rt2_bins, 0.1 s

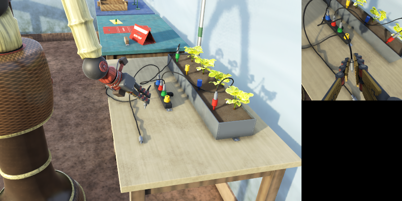R 457 -447 132, 74 10 -67, 41 -85 32, 12. Base. Camera -43 -1260 670, 47 72 -50, 84 -54 2

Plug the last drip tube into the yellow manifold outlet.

0 142 138 129 138 112 118 255 128 128 128
